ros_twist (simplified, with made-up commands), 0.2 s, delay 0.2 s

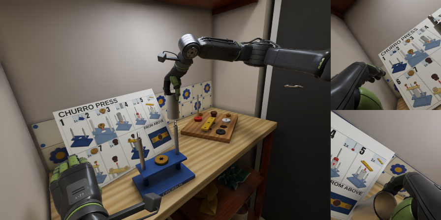R 592 -108 240, 1 0 -100, 96 -27 1, 46, tips 15 15 124, 25 77 125, 7 76 125, -10 42 56, -22 42 51. L 511 318 131, 76 -14 -64, -63 11 -77, 96, tips 15 12 123, 21 -106 124, 4 -106 125, -13 -107 122, -28 -104 102. Base. Camera 143 383 407, 68 -66 -32, -72 -69 -9

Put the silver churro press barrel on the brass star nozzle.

right_twist: {linear: {x: -0.097, y: 0.183, z: 0.092}, angular: {x: 0.00, y: 0.00, z: 0.00}}
right_gripper: {position: 0.032}
right_thumb: {thumb_x: 0.000, thumb_y: 0.000, thumb_z: 0.000}
right_index: {index_x: 0.000, index_y: 0.000, index_z: 0.000}
right_middle: {middle_x: 0.000, middle_y: 0.000, middle_z: 0.000}
right_ring: {ring_x: 0.000, ring_y: 0.000, ring_z: 0.000}
right_little: {little_x: 0.000, little_y: 0.000, little_z: 0.000}
left_twist: {linear: {x: 0.000, y: 0.002, z: -0.001}, angular: {x: 0.00, y: 0.00, z: 0.00}}
left_gripper: {position: 0.096}
left_thumb: {thumb_x: 0.000, thumb_y: 0.000, thumb_z: 0.000}
left_index: {index_x: 0.000, index_y: 0.000, index_z: 0.000}
left_middle: {middle_x: 0.000, middle_y: 0.000, middle_z: 0.000}
left_ring: {ring_x: 0.000, ring_y: 0.000, ring_z: 0.000}
left_little: {little_x: 0.000, little_y: 0.000, little_z: 0.000}
cmd_vel: {linear: {x: 0.000, y: 0.000}, angular: {z: 0.00}}
